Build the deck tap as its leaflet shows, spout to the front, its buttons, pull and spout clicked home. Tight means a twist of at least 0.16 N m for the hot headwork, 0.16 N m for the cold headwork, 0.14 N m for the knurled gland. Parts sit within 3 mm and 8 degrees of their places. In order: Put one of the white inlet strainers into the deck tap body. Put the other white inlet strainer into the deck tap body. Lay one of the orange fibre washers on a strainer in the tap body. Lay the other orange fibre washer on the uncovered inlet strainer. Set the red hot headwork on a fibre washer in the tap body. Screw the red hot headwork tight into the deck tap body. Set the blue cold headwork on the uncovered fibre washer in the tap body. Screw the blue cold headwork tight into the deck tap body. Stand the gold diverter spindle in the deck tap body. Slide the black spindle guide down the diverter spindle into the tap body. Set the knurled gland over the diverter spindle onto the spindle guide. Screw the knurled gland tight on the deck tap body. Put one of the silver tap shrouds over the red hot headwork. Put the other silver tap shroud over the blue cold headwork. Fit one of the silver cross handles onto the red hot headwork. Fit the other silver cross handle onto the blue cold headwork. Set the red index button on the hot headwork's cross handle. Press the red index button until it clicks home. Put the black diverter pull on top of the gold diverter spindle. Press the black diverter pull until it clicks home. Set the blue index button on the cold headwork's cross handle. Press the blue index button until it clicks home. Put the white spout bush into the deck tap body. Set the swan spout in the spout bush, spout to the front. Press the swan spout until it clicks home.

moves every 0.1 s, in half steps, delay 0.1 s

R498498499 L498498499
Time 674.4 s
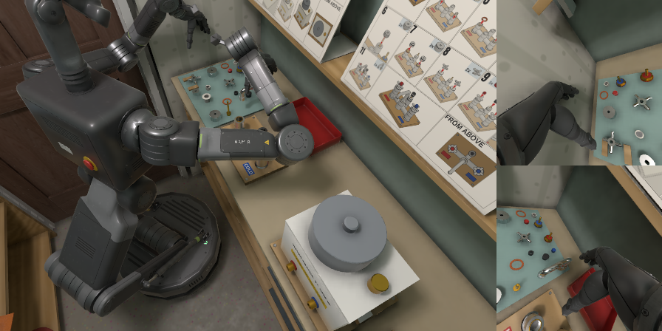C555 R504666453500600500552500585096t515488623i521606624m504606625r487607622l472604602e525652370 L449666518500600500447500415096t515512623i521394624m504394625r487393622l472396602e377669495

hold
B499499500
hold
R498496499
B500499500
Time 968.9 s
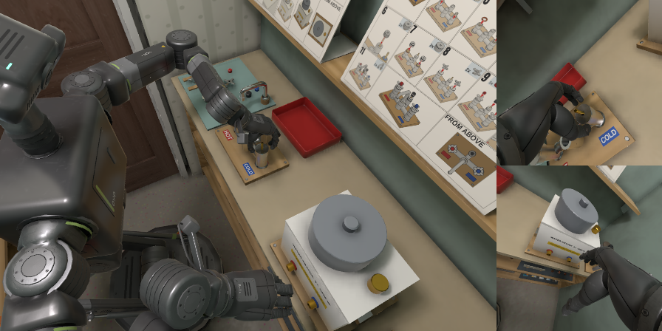C555 R500653280500600500599500517096t515488623i521606624m504606625r487607622l472604602e444627207 L508681395500600500405500469048t515485625i524422626m506422626r490460566l478461560e446637458

L486432542t500498500i500502500m500501500r500500501l501500500
L478454578t500495499i500503499m500503499r500500499l500500499
L470478603500502500500t500501500i500501500m500501500r500500501l500500501
L466490610
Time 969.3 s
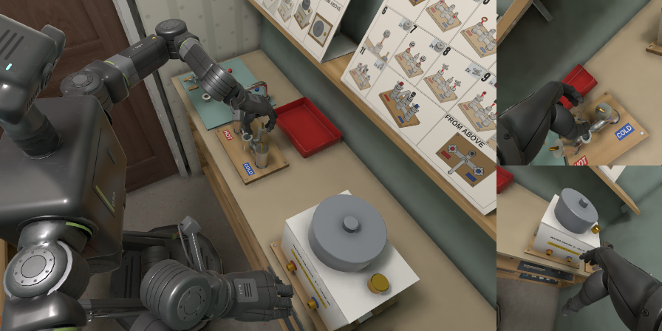C555 R500653280499600500599500517096t515488623i521606624m504606625r487607622l472604602e444627207 L505671409500600500405500470040t515480624i524425625m506425625r490460566l479461559e435632466

L466496610500502500500e391486548
L468498610500504500500
L470500609
L470502607500502500500
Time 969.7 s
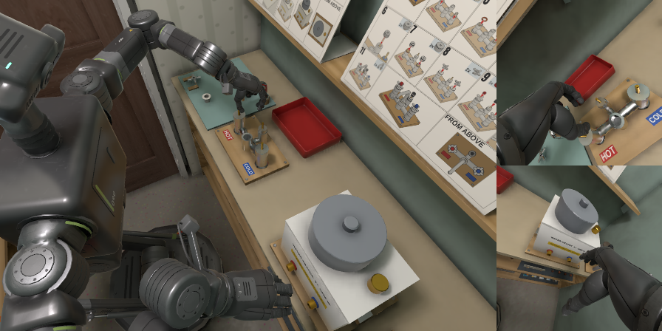C555 R500653280500600500599500517096t515488623i521606624m504606625r487607622l472604602e444627207 L499671428500600500404500472042t515481624i524425625m506424625r490460567l479461560e418630473

L470506607500502500500
L468508610500504500500
L468510608
L470512607500502500500
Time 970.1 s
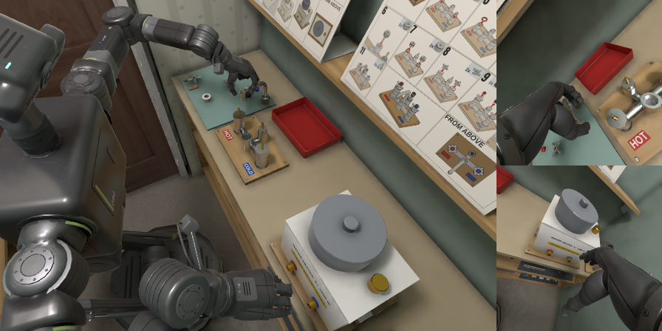C555 R500653280500600500599500517096t515488623i521606624m504606625r487607622l472604602e444627207 L492673450500600500403500474042t515481624i524425625m506424625r490460567l479461560e398629476

L472516607500502500500
L472520607500504500500
L470524607
L471530605500502500500
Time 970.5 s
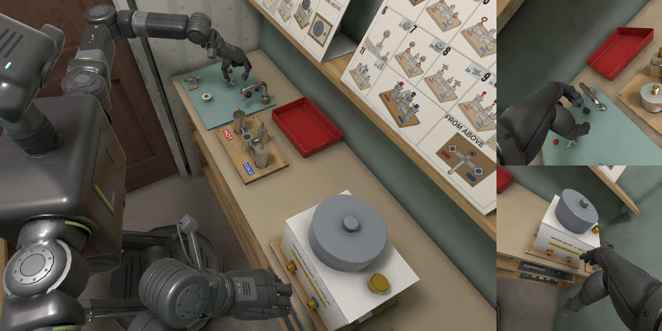C555 R500652280500600500599500517096t515488623i521606624m504606625r487607622l472604602e444627207 L485677475500600500403500476042t515481624i524425625m506424625r490460567l479461560e383627474

L472536600500502500500
L474546595
L477554582
L483556562
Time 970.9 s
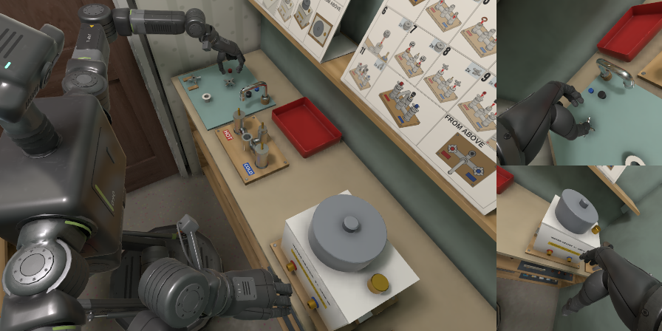C555 R500652280500600500599500517096t515488623i521606624m504606625r487607622l472604602e444627207 L479686494500600499403500477042t515481624i524425625m506424625r490460567l479461560e380626474

L489552539
L495542518
L500528506
hold
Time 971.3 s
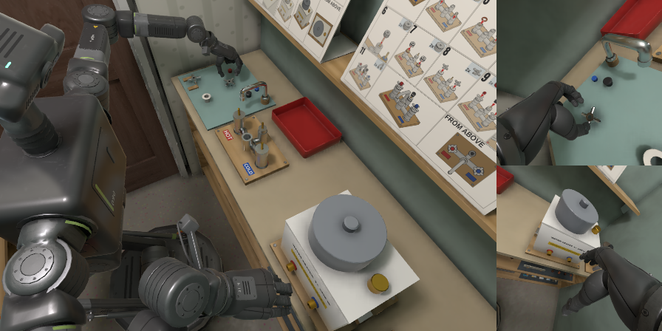C555 R500652280500600500599500517096t515488623i521606624m504606625r487607622l472604602e444627207 L478695500500600500403500477042t515481624i524425625m506424625r490460567l479461560e382627474

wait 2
L501498498
hold
L501498498
L503498495
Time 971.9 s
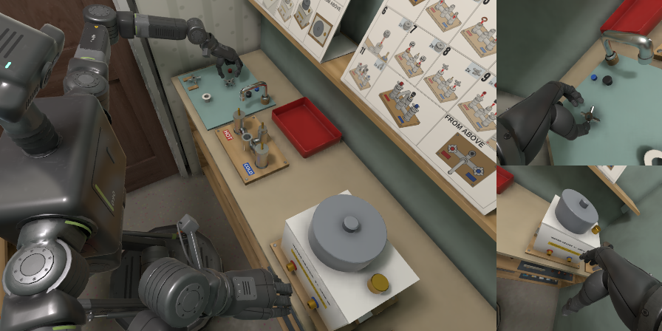C555 R500652280500600500599500517096t515488623i521606624m504606625r487607622l472604602e444627207 L478696500500600500403500477042t515481624i524425625m506424625r490460567l479461560e382627474

hold
hold
hold
L502514499
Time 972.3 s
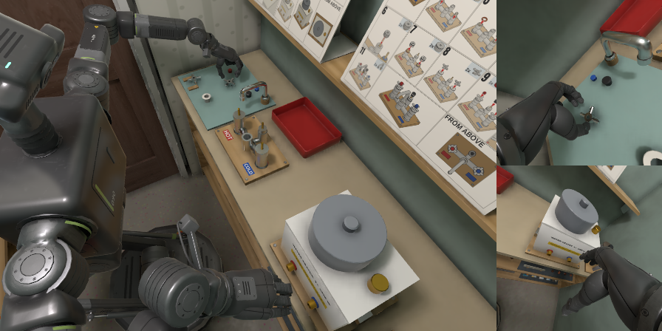C555 R500652280500600500599500517096t515488623i521606624m504606625r487607622l472604602e444627207 L478696500500600500403500477042t515481624i524425625m506424625r490460567l479461560e382627474

L502528499
L500536500
L500534500t500498500i500503500m500502500
L500528500t500496500i500505500m500504500
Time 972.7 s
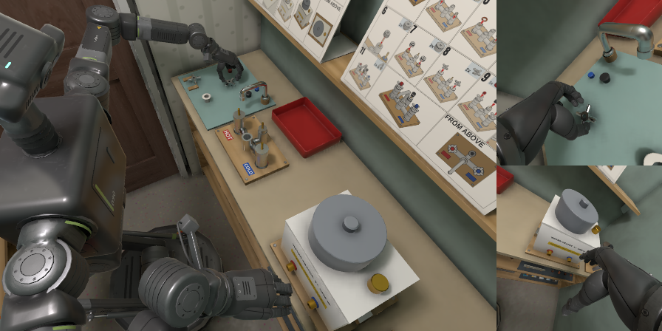C555 R500652280500600500599500517096t515488623i521606624m504606625r487607622l472604602e444627207 L478702500500600500403500477042t515481624i524425625m506424625r490460567l479461560e384628475

L502516499t500496500i500505500m500504500
L502506499t500496500i500505500m500504500
Lt500496500i500505500m500504500
Lt500496500i500505500m500504500
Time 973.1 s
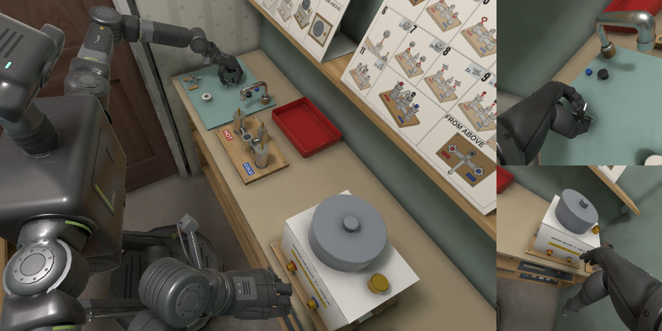C555 R500652280500600500599500517096t515488623i521606624m504606625r487607622l472604602e444627207 L478705500500600500403500477032t515477624i524432625m506429625r490460567l479461560e385629475

Lt500496500i500505500m500504500
Lt500501500i500499500m500502500
Lt500496499i500502499r500500499l500500499
Lt501491498i499504499m500502499r500500497l500500497
Ll501500497
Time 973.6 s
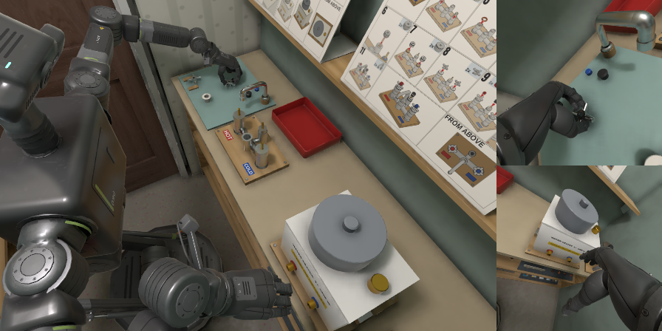C555 R500652280500600500599500517096t515488623i521606624m504606625r487607622l472604602e444627207 L478705500500600500403500477028t515476624i524434625m506432625r490460566l479461560e385629475

Lm500503499r500500497
Li500504499m500504499r500500497l501499497
Lr500500497
Lr500500497l500500498
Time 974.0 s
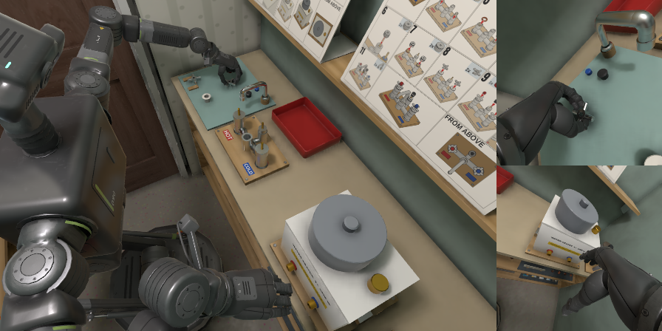C555 R500652280500600500599500517096t515488623i521606624m504606625r487607622l472604602e444627207 L478705500500600500403500477025t515474624i523435625m507432625r490460562l479460556e385629475

Lr500500497l500500498
L499496498
L501492498m499504499r500499498l500499498
L501478498500502500500
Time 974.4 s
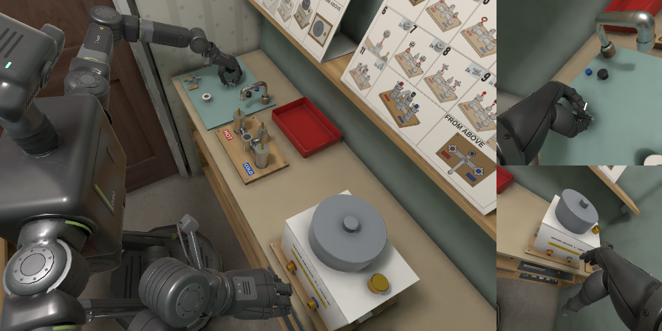C555 R500652280500600500599500517096t515488623i521606624m504606625r487607622l472604602e444627207 L478705500500600500403500477025t515474624i524435625m507433625r490460559l479460553e385628475

L501464496
L503446482500506500500r499499499l500499499
L508434458500512500500
L513428433500520500500t500490498i500505499r500499499
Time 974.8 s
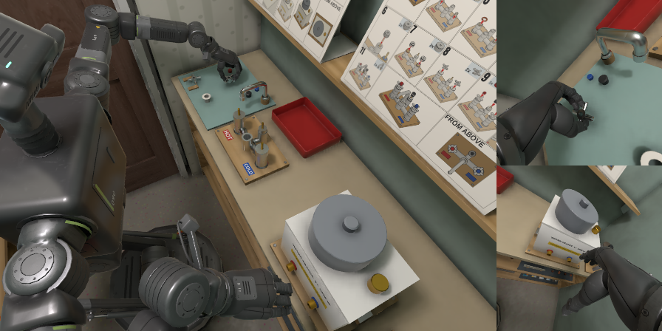C555 R500652281500600500599500517096t515488623i521606624m504606625r487607622l472604602e444627207 L479695496500600500402500481025t515474624i524435625m506433625r490458557l478458552e382627474

L516432416500524500500t500489498m500505498r500499499l500500499e489500499
L518440407500526500500e496504501
L518448401501528502500r500499499
L519452398500530500500
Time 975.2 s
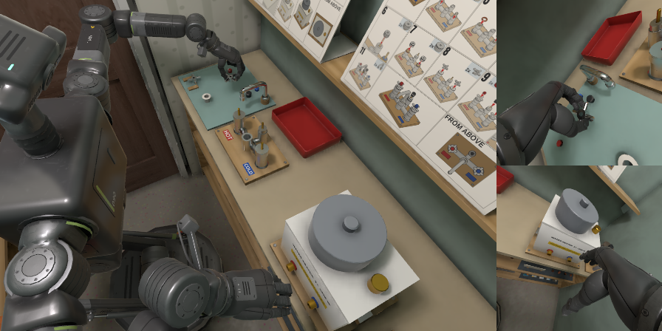C555 R500653280499600500599500517096t515488623i521606624m504606625r487607622l472604602e444627207 L482684481501600500400501496025t515474624i524436625m507433625r490458556l478458551e380627474

L519458396498532501500
L519462396498530501500
L521464396500528500500
L521468396500526500500
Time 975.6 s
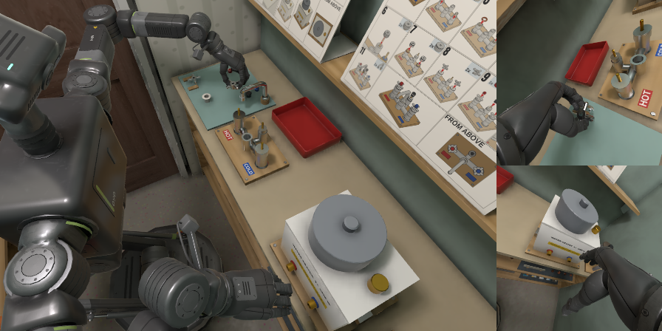C555 R500652280500600500599500517096t515488623i521606624m504606625r487607622l472604602e444627207 L486676460500600500402500518025t515474624i524436625m507433625r490457556l478458551e384627475

L519472396500522500500
L517478403498516501500e549502504
L514486416498510501500e546500501
L513496440e536496502
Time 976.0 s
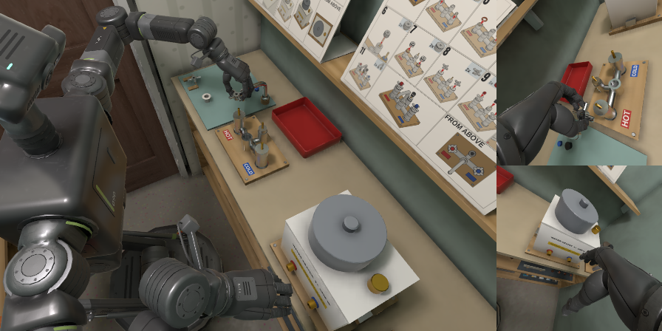C555 R500652280500600500599500517096t515488623i521606624m504606625r487607622l472604602e444627207 L490670438500600500405500532025t515474624i524436625m507433625r490457556l478458551e395629476

L506512465e520504498
L502512485e508502500
hold
L500500500
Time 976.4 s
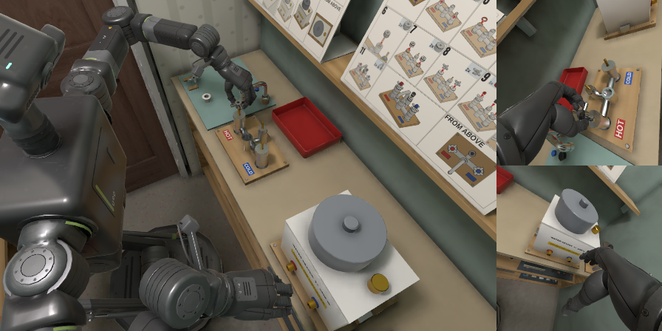C555 R500652280500600500599500517096t515488623i521606624m504606625r487607622l472604602e444627207 L491673433500600500405500532025t515474624i524436625m507433625r490457556l478458551e398629476

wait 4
L501500502
hold
hold
hold
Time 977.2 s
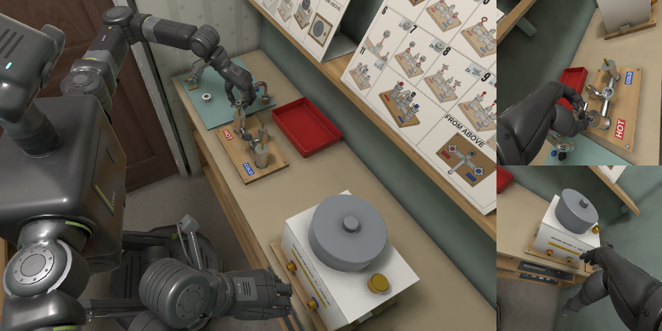C555 R500653280500600500599500517096t515488623i521606624m504606625r487607622l472604602e444627207 L491673433500600500405500532025t515474624i524436625m507433625r490457556l478458551e398629476

L500504500
L500508500
L500510500
L500508500
L500506500
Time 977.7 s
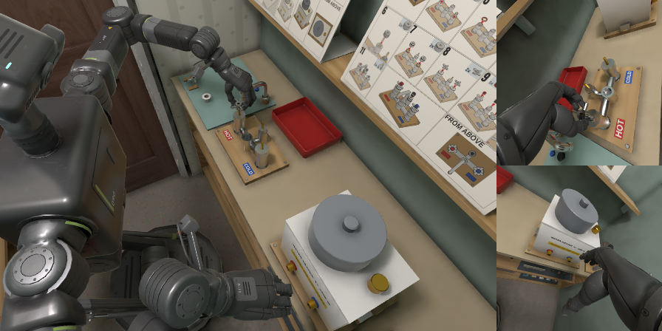C555 R500653280500600500599500517096t515488623i521606624m504606625r487607622l472604602e444627207 L491674433500600500405500532025t515474624i524436625m507433625r490457556l478458551e398629476

L500506500
hold
hold
hold
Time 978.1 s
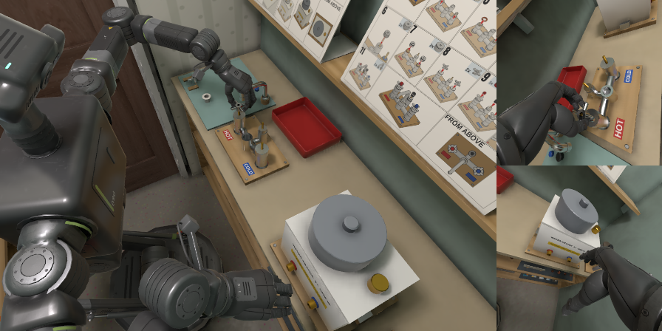C555 R500653280500600500599500517096t515488623i521606624m504606625r487607622l472604602e444627207 L491676433500600500405500532025t515474624i524436625m507433625r490457556l478458551e398629476

L500514500
L500528500
L500530500
L501522502t501492498i499504499m499504499
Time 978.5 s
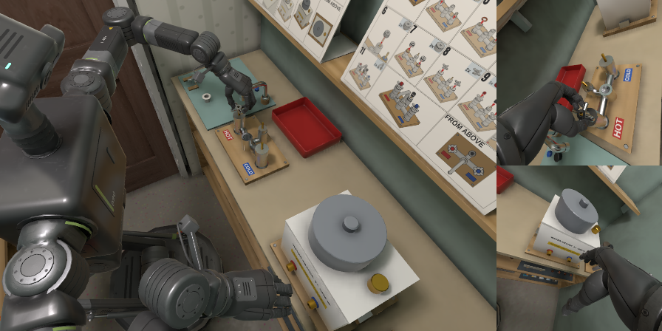C555 R500653280500600500599500517096t515488623i521606624m504606625r487607622l472604602e444627207 L491679433500600500405500532025t515474624i524436625m507433625r490457556l478458551e398630476

L500512500t500497500i500501500m500501500
L500504500500502500500t500501500i500499500m500499500
Lt499501500i500499500m500499500
Lt500502500i500498500m500498500
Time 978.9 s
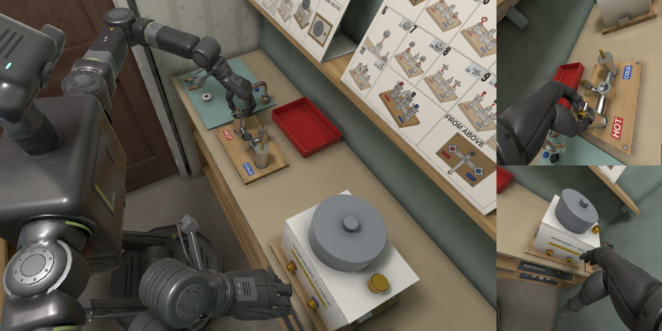C555 R500653280500600500599500517096t515488623i521606624m504606625r487607622l472604602e444627207 L491682433500600500405500533027t516475625i524435626m507432625r490457556l478458551e398630476

Lt500502500i500498500m500498500
Lt500505500i500493500m500494500r500501501l500501501
Lr500503503
Lt500502500m500498500r500502506l501502505
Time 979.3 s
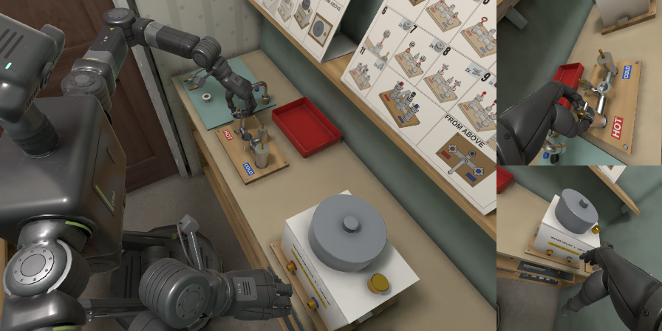C555 R500653280500600500599500517096t515488623i521606624m504606625r487607622l472604602e444627207 L491682433500600500406500533033t515478625i524431626m507429625r490457556l478459551e398630476

Ll501501504
Lr500500503
Lr500500502l501501503
Lr500500502
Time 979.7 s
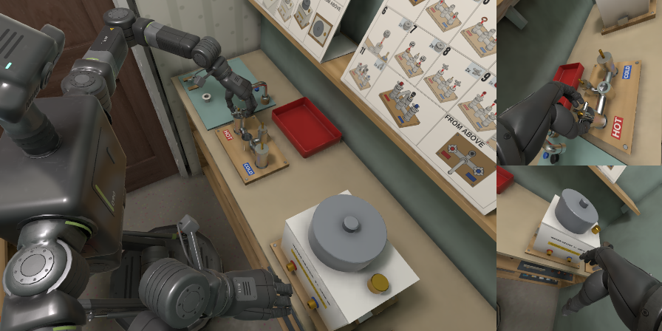C555 R500653280500600500599500517096t515488623i521606624m504606625r487607622l472604602e444627207 L491682433500600500406500533038t515480625i524427626m507426625r490460562l479461556e398630476

Lr500500502l500501502
L500488500r500500502l500500502
L500470500r500500502
L493460512500496500500t500502500i500498500m500498500
L477462534502486499500
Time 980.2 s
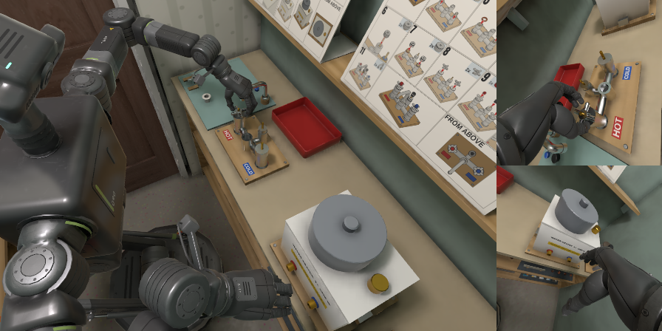C555 R500653280500600500599500517096t515488623i521606624m504606625r487607622l472604602e444627207 L490680433500600500406500533038t515480625i524427626m507427625r490460565l479461559e397630476

L460476556500476500500
L452494569500468500500
L452508571500464500500
L456514568501462502500
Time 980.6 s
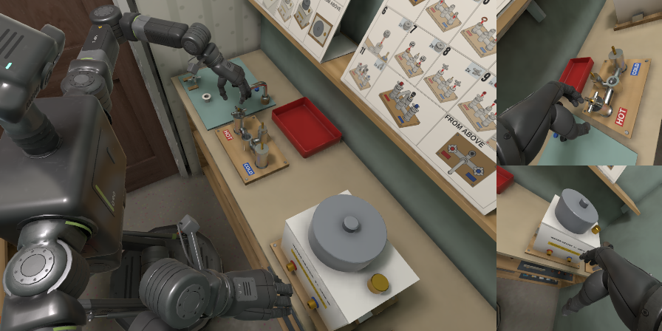C555 R500652280500600500599500517096t515488623i521606624m504606625r487607622l472604602e444627207 L484675443501600500402501519042t515482625i524425626m507425625r490460566l479461559e387627475

L460512560500462500500
L463512557500460500500
L464514555500460500500
L465514550501462502500e461496489
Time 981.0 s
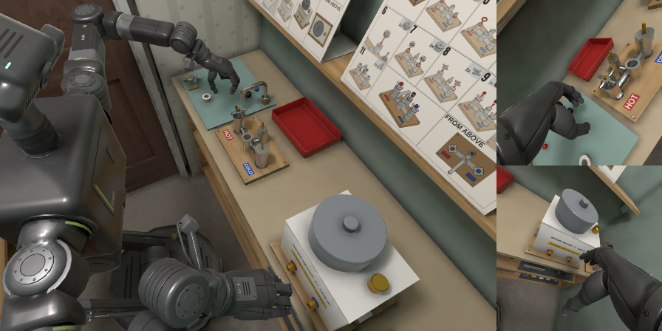C555 R500652280500600500599500517096t515488623i521606624m504606625r487607622l472604602e444627207 L475677456501600500400501491042t515482625i524425626m507425625r490460566l479461559e374625472

L465514550501462502500e467500489
L468512552500462500500
L468512552500462500500
L467514550501462502500
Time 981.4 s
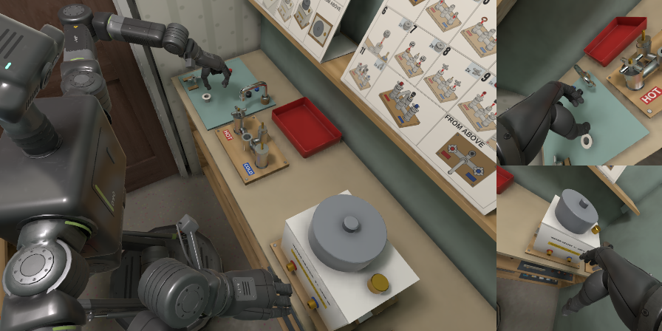C555 R500652280500600500599500517096t515488623i521606624m504606625r487607622l472604602e444627207 L467681468501600499408500462042t515482625i524425626m507425625r490460566l479461559e365624469

L465514550502460501500
L466516552502460499500
L466516552500462500500
L464516555500462500500
